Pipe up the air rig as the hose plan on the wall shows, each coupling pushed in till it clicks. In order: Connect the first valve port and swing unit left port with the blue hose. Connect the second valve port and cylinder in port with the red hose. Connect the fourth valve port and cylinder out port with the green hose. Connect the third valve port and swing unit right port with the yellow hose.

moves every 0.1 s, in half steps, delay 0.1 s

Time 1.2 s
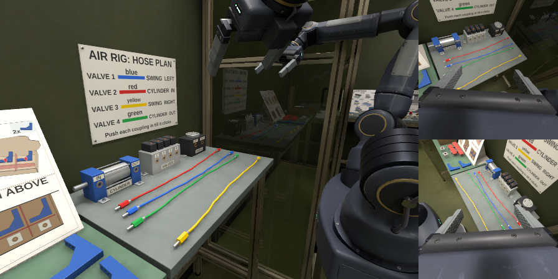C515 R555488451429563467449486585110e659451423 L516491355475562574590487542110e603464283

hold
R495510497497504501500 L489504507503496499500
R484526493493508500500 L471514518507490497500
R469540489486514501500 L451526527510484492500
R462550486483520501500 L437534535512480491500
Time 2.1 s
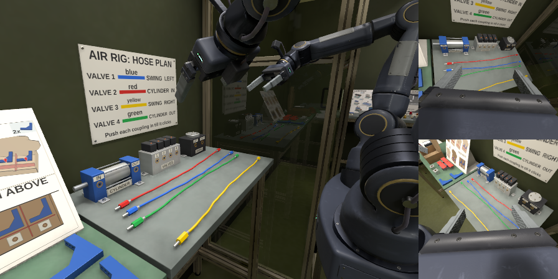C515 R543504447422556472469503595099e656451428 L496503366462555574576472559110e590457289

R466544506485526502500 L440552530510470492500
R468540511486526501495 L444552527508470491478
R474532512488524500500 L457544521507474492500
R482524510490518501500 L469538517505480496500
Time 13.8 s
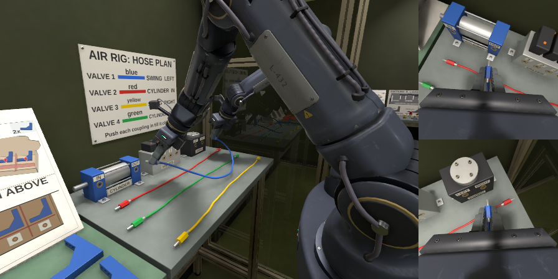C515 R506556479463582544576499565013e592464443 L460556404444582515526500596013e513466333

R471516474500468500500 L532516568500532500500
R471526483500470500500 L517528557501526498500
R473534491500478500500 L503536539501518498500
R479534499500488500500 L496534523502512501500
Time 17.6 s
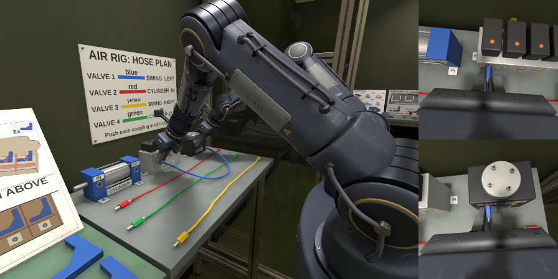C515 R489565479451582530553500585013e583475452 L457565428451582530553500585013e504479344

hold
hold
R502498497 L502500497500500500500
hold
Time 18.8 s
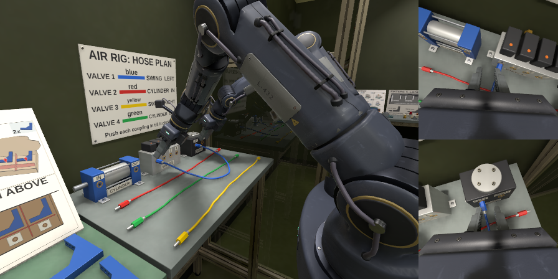C515 R496557479459582541572500570025e586468446 L458557419444582515526500597025e510472343

R515496509501532498500 L486498464499466502500
R514496511500532500500 L487498462500464500500
R515496509502532501500 L487498462500464500500
R517496510502532501500 L487498462499464502500
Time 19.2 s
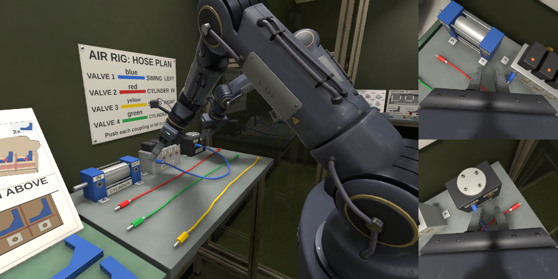C515 R499557482471581550587500550025e582467442 L455556411442582499499500600025e511472345

R515498509500530500503 L487496462499464502500
R515498509500530500500 L489496463500464500500
R515498506501532498500 L489498463500464500500
R515500506501532498500 L489500463500466500500
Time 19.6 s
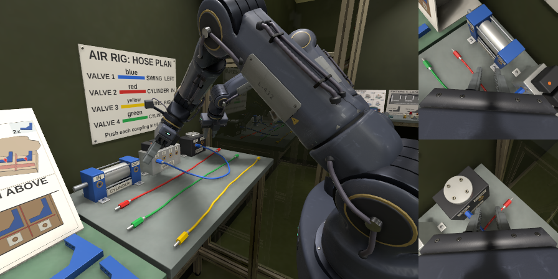C515 R502556484483581556596500528028e579468440 L452556403444581483472501596025e511473347

R515500509502532501500 L489500463499466502503
R516502507502532501500 L491500464499464502500
R515504506500532500500 L493502465500464500500
R515506506500532500500 L492506463500464500500
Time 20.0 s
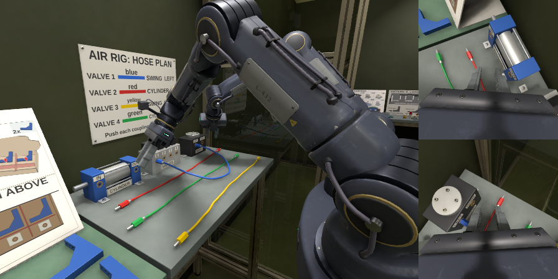C515 R505557486497581559600500504028e574470439 L450557396450581469448501585028e510476349

R516510507502532501500 L492510463500464500500e494518515
R516514505502532501500 L495514465499466502500
R515520506501532498500 L499520467499466502500
R513526505501530498500 L500528465500464500500
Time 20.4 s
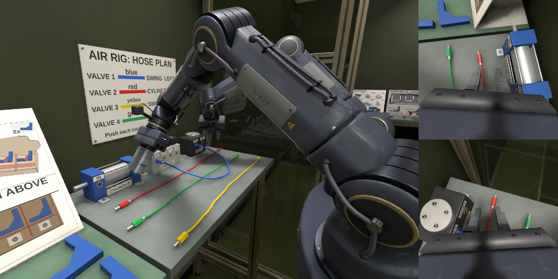C515 R508560488512580558598500479028e569473439 L448559388460581456427500568028e509479352

R511526504500526500500 L501528468500468500500
R510522503502520501500 L501522475500476500500
R508512502502512501500 L502514485500486500500
R503504499500506500500
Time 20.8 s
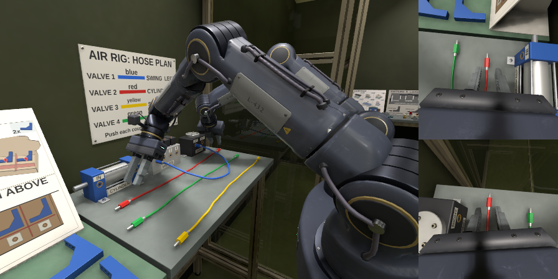C515 R510566489522580556593500463028e564478439 L448565382470581449414500551028e506483353

L502498497500498500500
hold
hold
R507512511 L495514488
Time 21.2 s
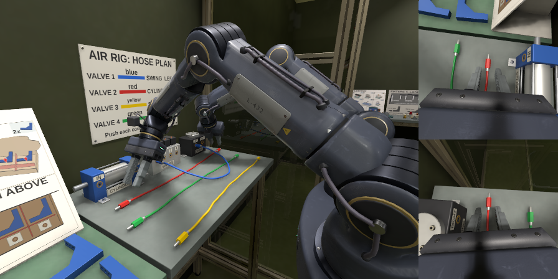C515 R510566489523580555592500461028e563479439 L448565382471581448413500549028e505484353

R513526524 L489530475
R516536528 L487538471502498501500
R513534524 L488536474
R510530518 L492530479
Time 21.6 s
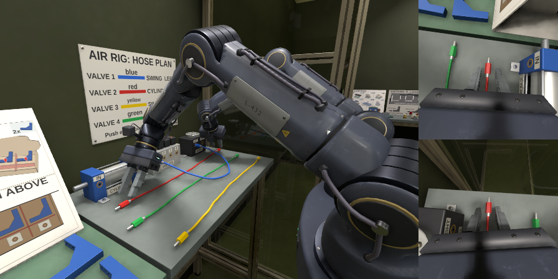C515 R513572494523580555592500461028e562482442 L446572377471581448413500548028e503485352

R507522511 L495524488
R505512503 L500512496
R503502499
hold
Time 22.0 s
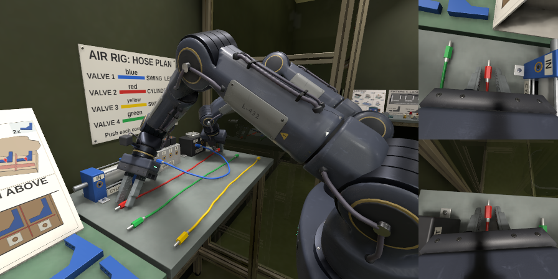C515 R514576496523580555592500461028e562484444 L444577375471581448413500549028e502487351

R501498498500500500472 L501498498500500500472
hold
hold
hold
hold
